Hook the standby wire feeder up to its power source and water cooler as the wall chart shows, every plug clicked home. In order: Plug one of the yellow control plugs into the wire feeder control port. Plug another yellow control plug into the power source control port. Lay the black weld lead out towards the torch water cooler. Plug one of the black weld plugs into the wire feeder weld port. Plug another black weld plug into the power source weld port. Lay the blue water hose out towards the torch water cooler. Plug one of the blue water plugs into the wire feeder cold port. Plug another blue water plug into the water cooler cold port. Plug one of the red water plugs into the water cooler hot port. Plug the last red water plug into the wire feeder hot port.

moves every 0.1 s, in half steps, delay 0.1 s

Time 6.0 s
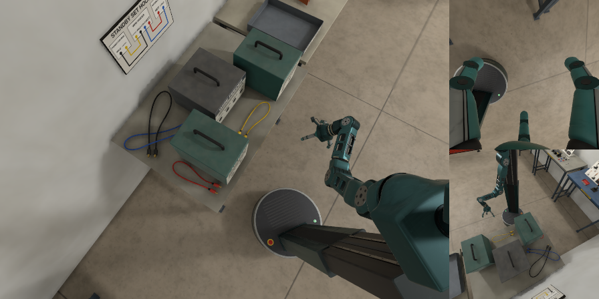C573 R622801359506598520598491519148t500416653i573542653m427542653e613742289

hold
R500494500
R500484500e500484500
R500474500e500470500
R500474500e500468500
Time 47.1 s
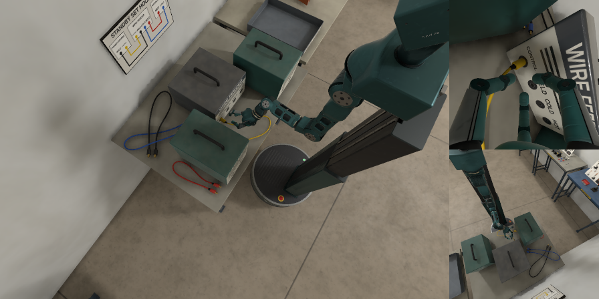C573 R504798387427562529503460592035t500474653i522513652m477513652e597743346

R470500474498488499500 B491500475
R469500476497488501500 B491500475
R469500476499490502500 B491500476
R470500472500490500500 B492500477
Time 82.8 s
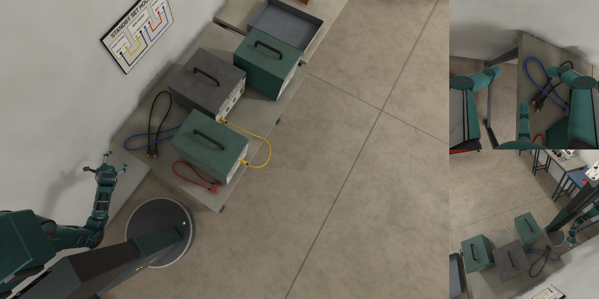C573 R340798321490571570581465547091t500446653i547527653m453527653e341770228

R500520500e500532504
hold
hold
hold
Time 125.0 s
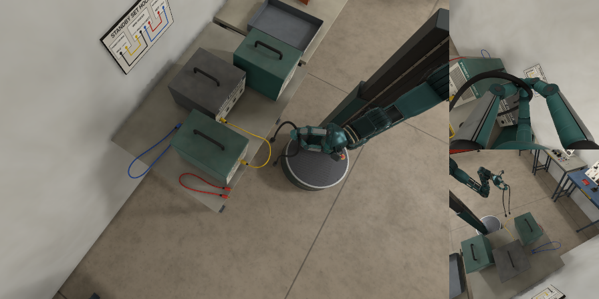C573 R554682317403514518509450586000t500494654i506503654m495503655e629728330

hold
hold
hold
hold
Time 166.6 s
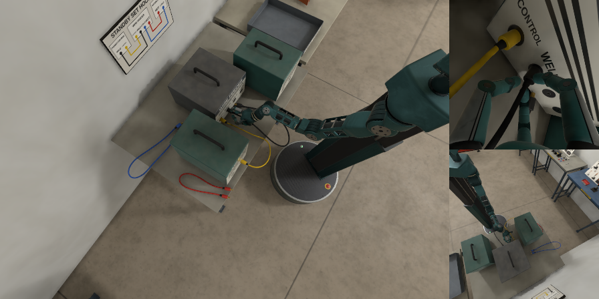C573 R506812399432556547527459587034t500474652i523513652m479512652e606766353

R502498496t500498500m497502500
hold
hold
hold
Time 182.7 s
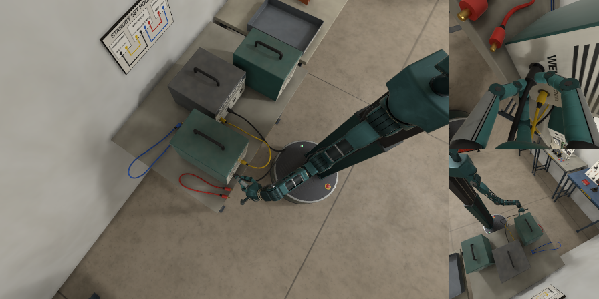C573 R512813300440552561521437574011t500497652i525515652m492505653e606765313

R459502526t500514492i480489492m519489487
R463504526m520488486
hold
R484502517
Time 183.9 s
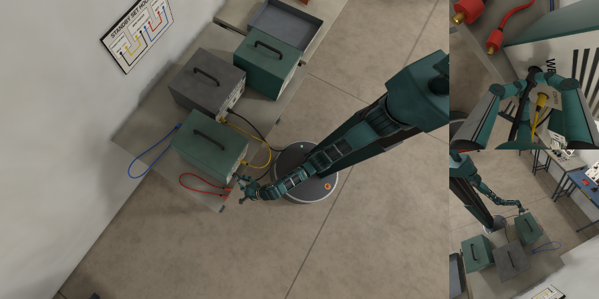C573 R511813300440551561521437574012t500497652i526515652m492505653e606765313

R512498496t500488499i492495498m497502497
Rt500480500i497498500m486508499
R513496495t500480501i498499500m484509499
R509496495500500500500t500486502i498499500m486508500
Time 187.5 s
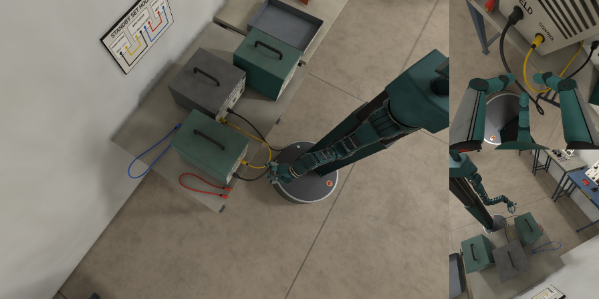C573 R552793304449581527530487595038t500473653i523513653m476514652e640774330

R501500498500498500500 B500500571
B500500576
B500500580
B500500583
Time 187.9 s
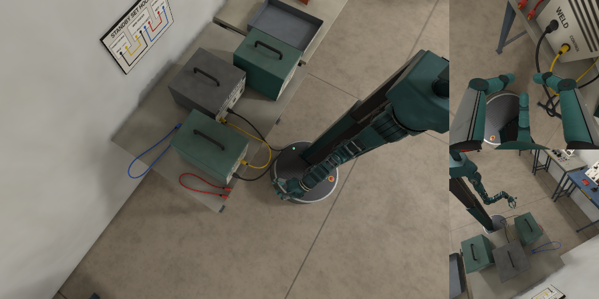C573 R563793282444581515508487599038t500473653i523513653m476514652e643774327

B500500585
B500500586
B500500586
B500500586
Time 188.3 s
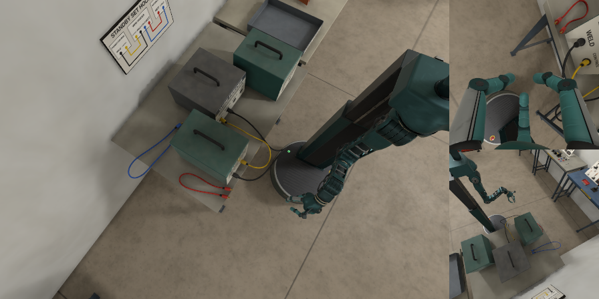C573 R581793262442581501484487598038t500473653i523513653m476514652e647774325

B500500583
B500500580
B500500576
B500500572
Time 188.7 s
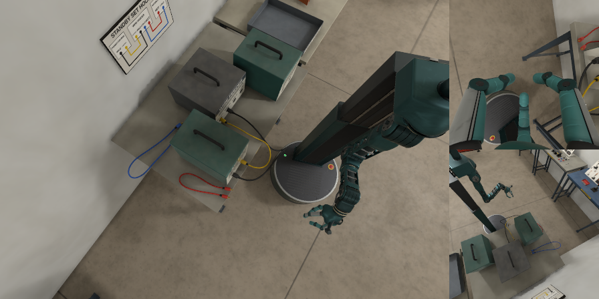C573 R602793246443581488461487591038t500473653i523513653m476514652e652774323

B500500566
B500500559
B500500551
B500500543
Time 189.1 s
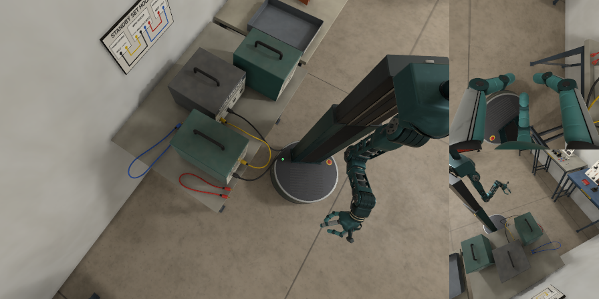C573 R621793238447581477445487582038t500473653i523513653m476514652e655774323

B500500535
R497500501 B500500526
B500500517
R497500501500502500500 B500500508
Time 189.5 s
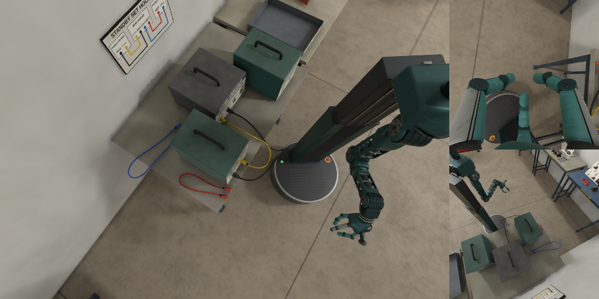C573 R628793236448581473439487579038t500473653i523513653m476514652e657774323

B501500501
B504500496
B508500493
B512500489
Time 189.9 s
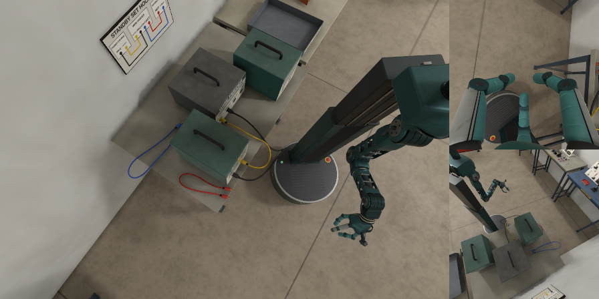C573 R627793235448581474440487579038t500473653i523513653m476514652e657774321

B515500486
B519500483
B522499481
B525499477
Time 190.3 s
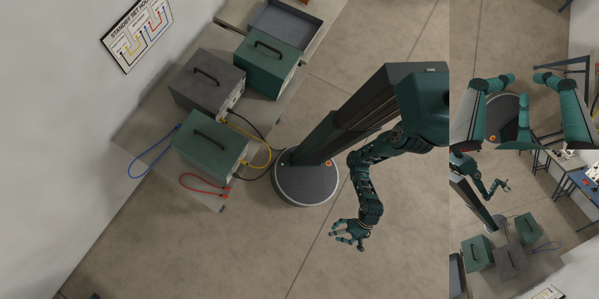C573 R621793228446581477445487582038t500473653i523513653m476514652e656774314

B529499475
R498500499 B533499473
B536499470
B538499467
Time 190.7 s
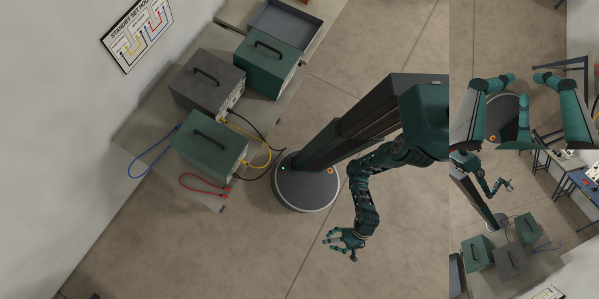C573 R613793219445581481451487586038t500473653i523513653m476514652e654774301

B542499464
B545498461
B548498458
B551498456
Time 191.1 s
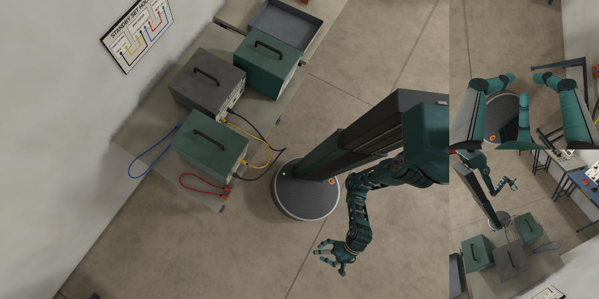C573 R600793206443581487461487591038t500473653i523513653m476514652e649774283

B554498454
B556497451
B558497449
B561497448
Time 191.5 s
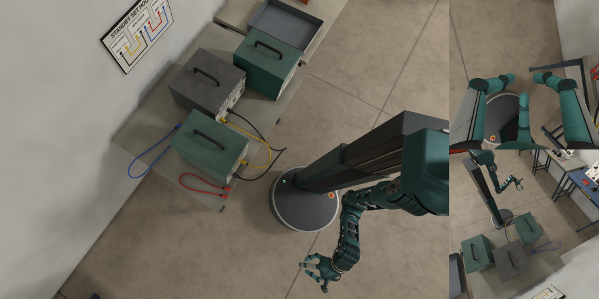C573 R581793192442581495474487596038t500473653i523513653m476514652e640774261

B564497447
B566496443
B568496441
B570496440
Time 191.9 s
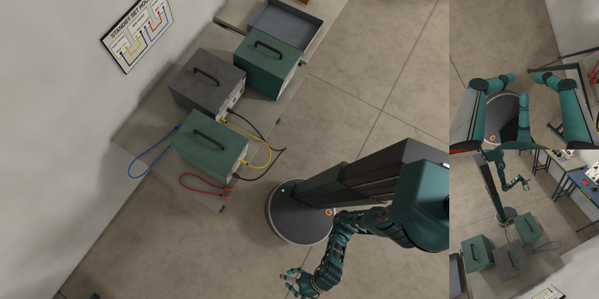C573 R556793179442581505490487599038t500473653i523513653m476514652e626774238

B571496440
B573495437
B574495436
B576495436
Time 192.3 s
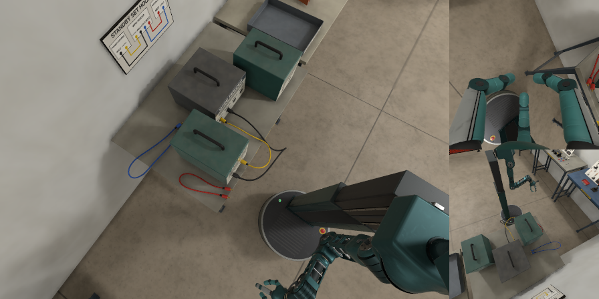C573 R527793170444581515508487599038t500473653i523513653m476514652e606774215

B576495436
B578495434
B578495434
B579495432
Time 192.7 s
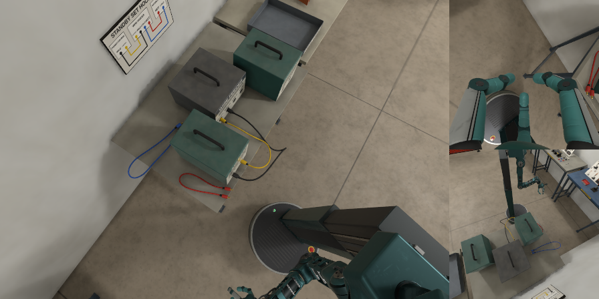C573 R494793166448581526527487595038t500473653i523513653m476514652e581774194

B579495432
B580494431
B580494431
B580494432
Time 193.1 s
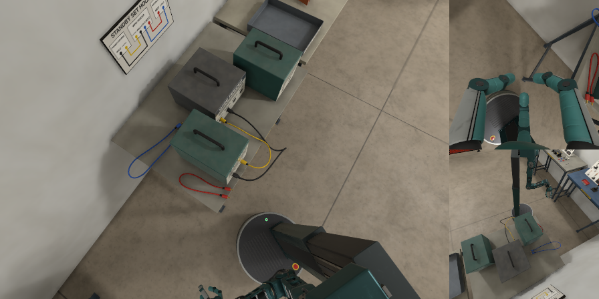C573 R460793169454581536546487588038t500473653i523513653m476514652e551774179

B580495434
B580495433
B579494433
B578494432
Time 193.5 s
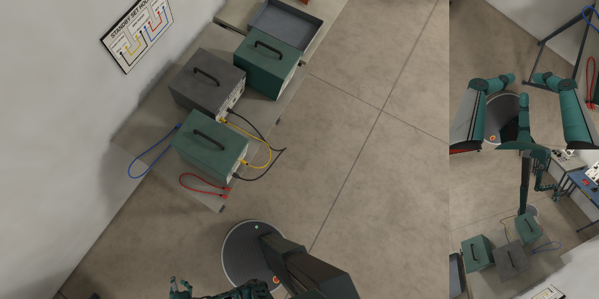C573 R428793178462581545563487577038t500473653i523513653m476514652e519774170

B577495436
B576495438
B575495437
B574495438
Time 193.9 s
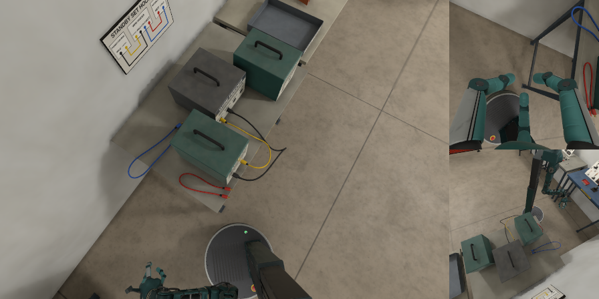C573 R399793194472581551577487563038t500473653i523513653m476514652e487774168

B573496441
B571496443
B570496442
B567496444
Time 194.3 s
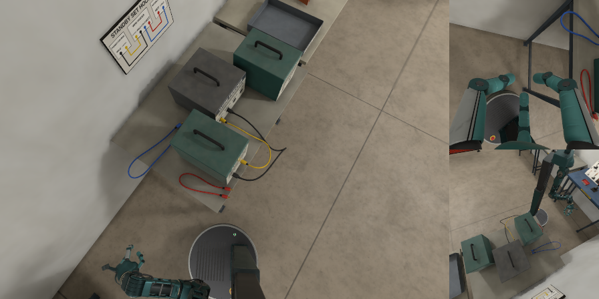C573 R375793213482581555587487548038t500473653i523513653m476514652e456774172

B565497447
B563497449
B561497450
B559497451
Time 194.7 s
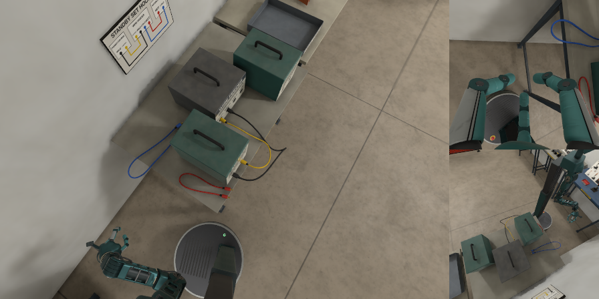C573 R357793233491581557593487534038t500473653i523513653m476514652e431774179

B556498454
B553498457
B551498458
B548498460
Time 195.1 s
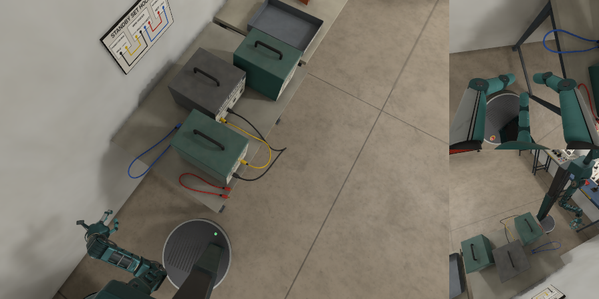C573 R344793253499581558597487521038t500473653i523513653m476514652e410774189

B545499464
B542499467
B539499468
B535499469
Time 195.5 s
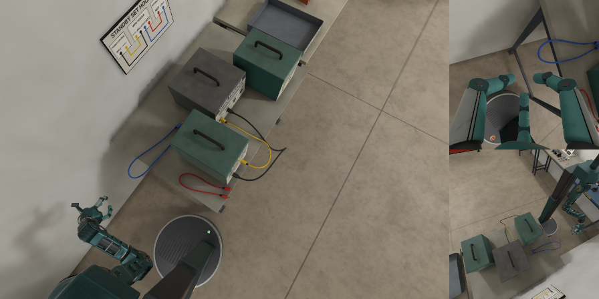C573 R336793269505581558599487510038t500473653i523513653m476514652e395774199

B532499473
B529499476
B526500480
B522500483
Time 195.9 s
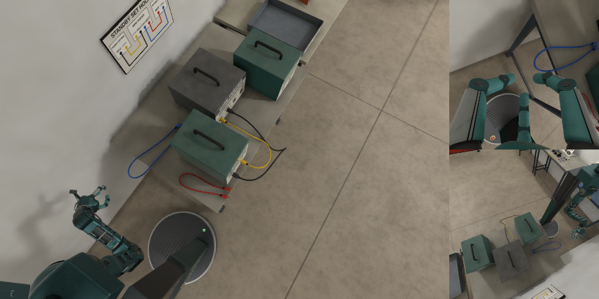C573 R331793281509581557599487503038t500473653i523513653m476514652e385774207

R499500497 B519500484
B515500485
B512500489
B508500492
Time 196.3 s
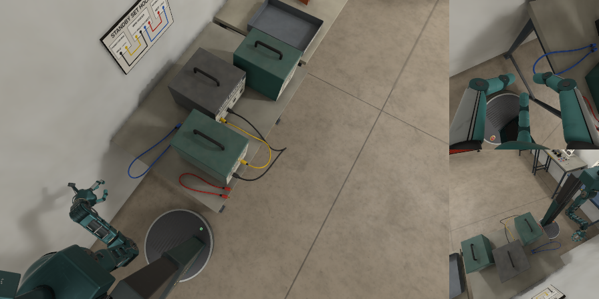C573 R329793287511581557599487499038t500473653i523513653m476514652e380774211

B505500495
hold
hold
hold
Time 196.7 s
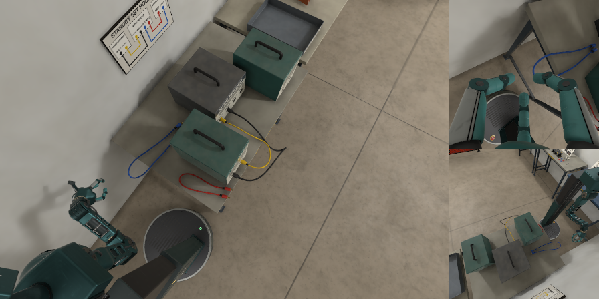C573 R328793288512581557599487498038t500473653i523513653m476514652e379774212

R526518504498504506500 B500500500
R552538511495506513500
R574552515491508516500
R579558518490510518500
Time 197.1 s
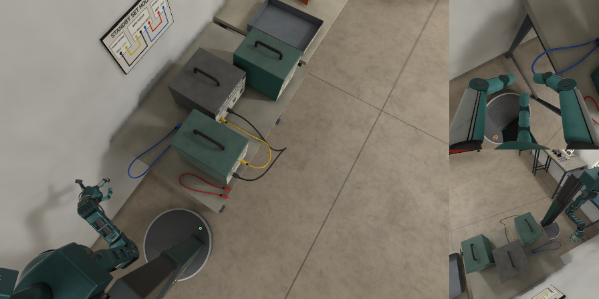C573 R337800290508584553600494495038t500473653i523513653m476514652e382774206

R578562521492510518500
R567564521492510518500
R544560525494508515500
R522552524495508511500
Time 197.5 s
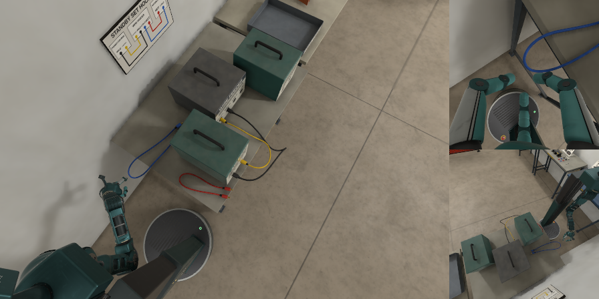C573 R350813294500588548599507488038t500473653i523513653m476514652e381774201

R508530516498504506500
R502510505
R500500500500500500500
hold
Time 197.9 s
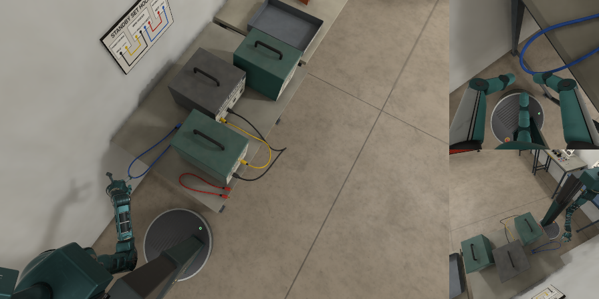C573 R352817296498588547599509486038t500473653i523513653m476514652e380774202

R499502502
R492516514499504502500
R486532529498508504500
R484542534500508504500
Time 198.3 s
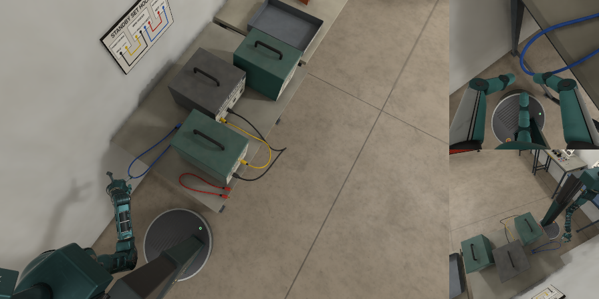C573 R350820299499588547598510484038t500473653i523513653m476514652e380774205

R486544533500508504500
R492542529
R496542524
R498538521
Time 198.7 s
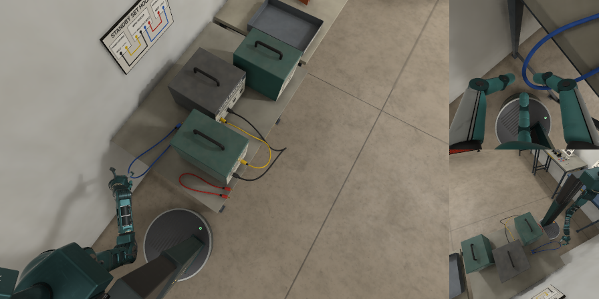C573 R348829306499588547597512480038t500473653i523513653m476514652e379774211

R499534517
R500520511
R500508504
hold
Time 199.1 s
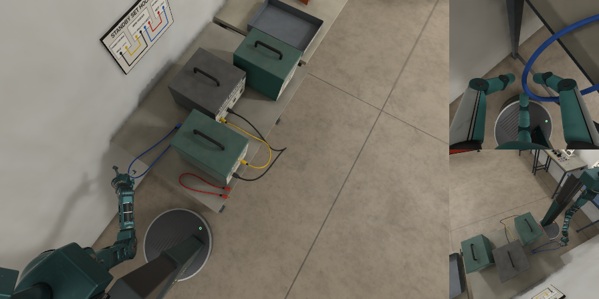C573 R348834308499588547597512480038t500473653i523513653m476514652e378774214

Rt500503500i497498500m502499500
Rt500506500i495497500m504498500
hold
Rt500506500i495497500m504498500
Rt500506500i495497500m504498500
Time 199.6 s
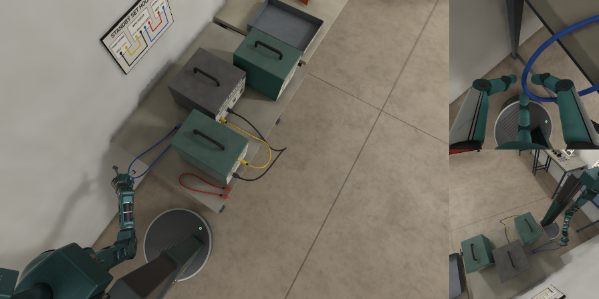C573 R348834308498588547597512480027t500479653i518511653m480512652e378774214

Rt500505500i495497500m504498500
Rt500506500i495497500m504498500
Rt500505500i495497500m504498500
Rt500505500i495497500m504498500
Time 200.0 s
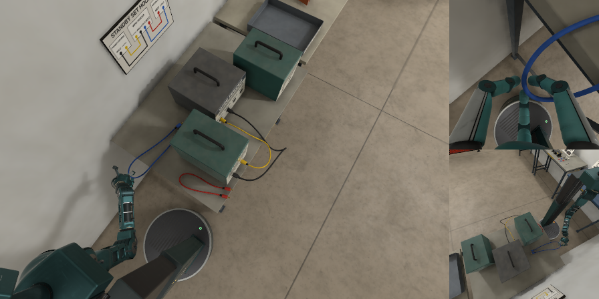C573 R348834308498588547597512480016t500485653i513508653m484509652e378774214

Rt500506500i495497500m504498500
Rt500506500i494497499m504497500
Rt500506500i494497499m504497500
Rm505497500
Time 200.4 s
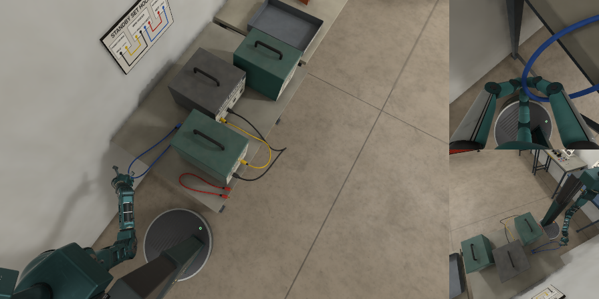C573 R348834308498588547597512480004t500492653i508504653m488507653e378774214

Rm505497500
Rt500503499m505497500
Rt500504498m502499499
Rt500507497i493496496m505497497
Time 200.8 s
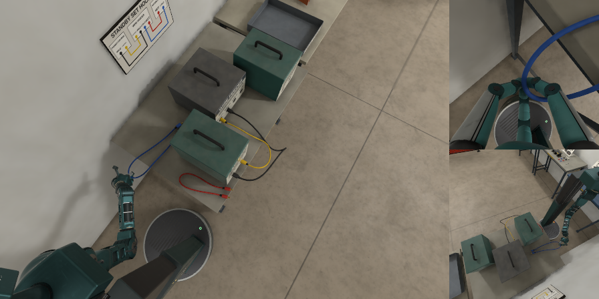C573 R348834308498588547597512480000t500493653i507504653m492504653e378774214

Rt500506497
Rt500506497m505497497
hold
hold
Rt500505497
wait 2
R500496500
R500486500e500486500
R500472500t500505497e500470500
R500458500t500506497e500458500
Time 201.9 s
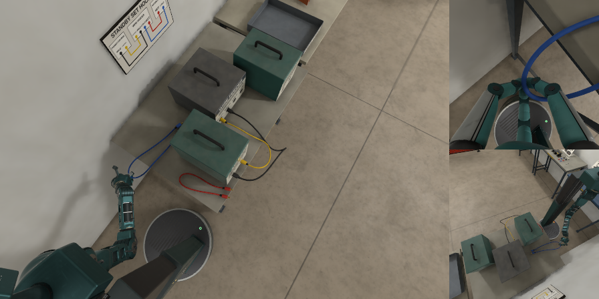C573 R348832308498588547597512480000t500493653i507504653m493504653e378772214

R500448500t500516491i481489487m517490488e501456498
R500446500t500526483i470483474m528484476e501456498
R500450500t500531478i464480466m533481469e501456498
R500456500e500456500
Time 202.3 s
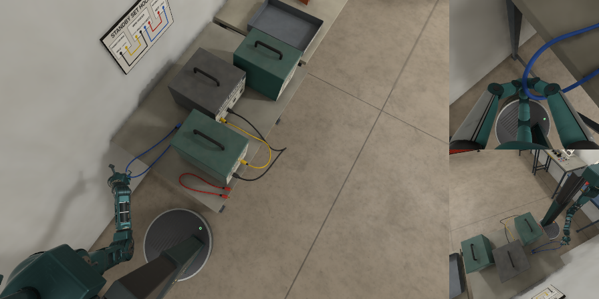C573 R348821308499588547597512480000t500494653i506503652m494503651e378762213

R500460500e500456500
R500458500e500456500
R500456500e500456500
R500456500e500456500
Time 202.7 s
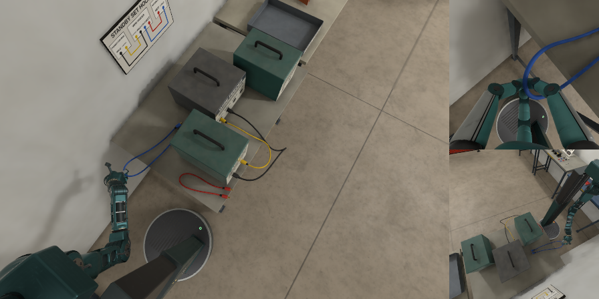C573 R348812308498588547597512480000t500494653i505503652m494503651e378753213

R498458499e500456500
R498464499e500456500
R500474500e500464500
hold
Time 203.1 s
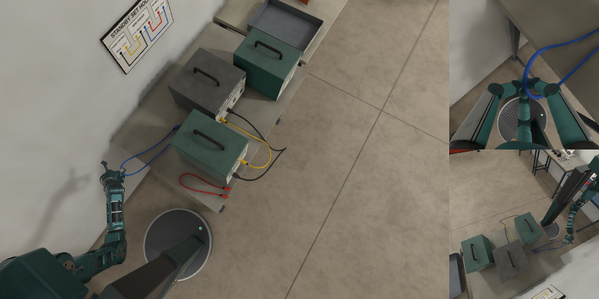C573 R348804308498588547597512480000t500494653i505503652m494503651e378745214

hold
hold
hold
hold
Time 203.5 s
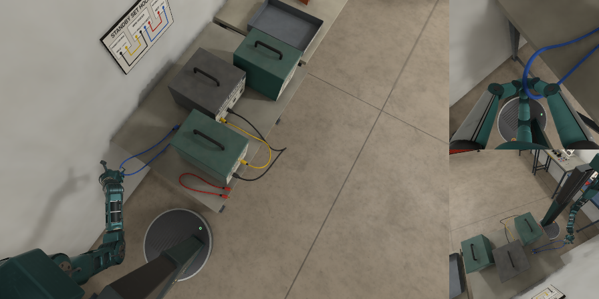C573 R348804308498588547597512480000t500494653i505503652m494503651e378744214

R508470508502496494500
R514438519503494488500
R517416527504492484500
R518410529505490483500
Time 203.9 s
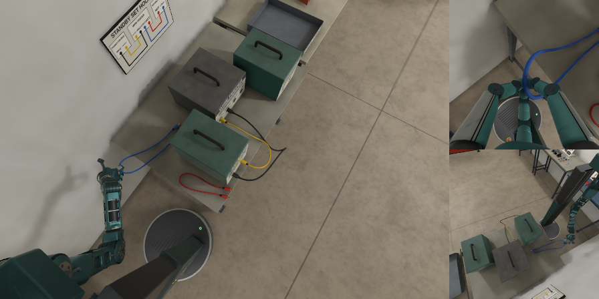C573 R350793311502587549599506484000t500494653i505503652m494503651e378744216

R521408528505488483500
R520406530506488481500
R522408531508490482500
R522408531510490482500
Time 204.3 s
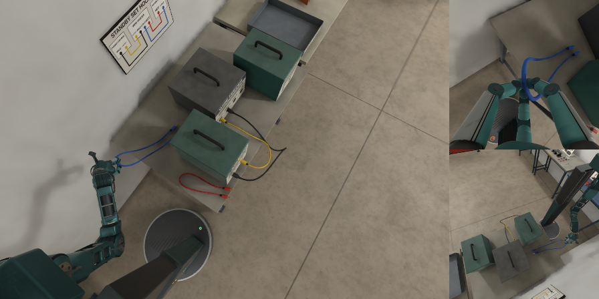C573 R355774318509584553600494492000t500494653i505503652m494503651e377743223

R523408533514490482500
R524410536518490482500
R528412538520492482500
R528414536522492483500
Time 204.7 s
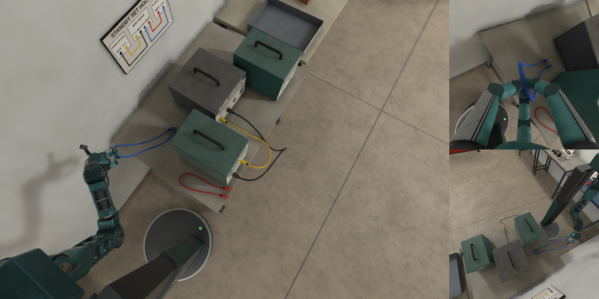C573 R360755325515575564598482498000t500494653i505503652m495503651e376742232

R528414538524490484500
R528414538524490484500
R526412537525490482500
R523412533527490483500
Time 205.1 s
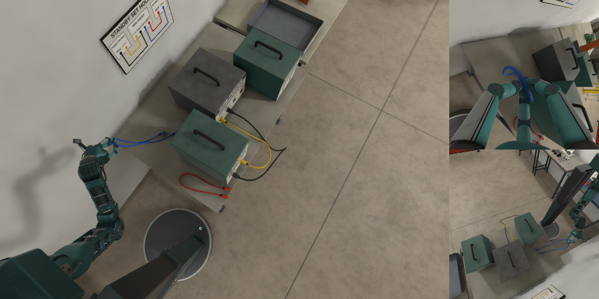C573 R366736333518561577596470501000t500494653i505503652m494503651e376740239

R516410530528490484500
R507406525528488484500
R494404515530486484500
R482408506532484485500
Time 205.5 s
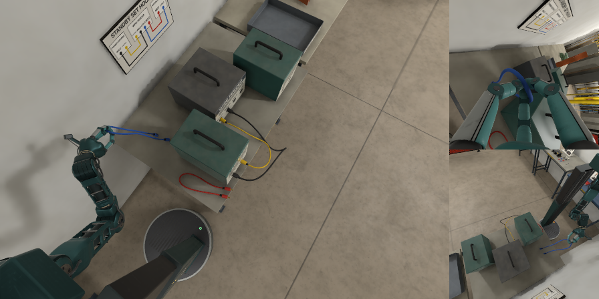C573 R368717339517542589591459502000t500494653i506503652m494503651e377737246

R466412499531482487500
R452416491528480490500
R439424485525478493500
R432436482519478495500
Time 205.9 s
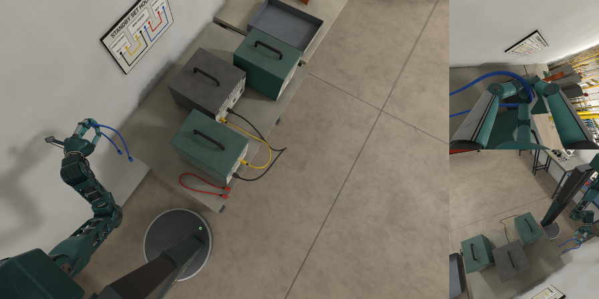C573 R358699337506522597588452505000t500494653i506503652m495503651e374735250

R430446482516478498500
R432454481513478501500
R442462482511482500500
R456470486509486499500
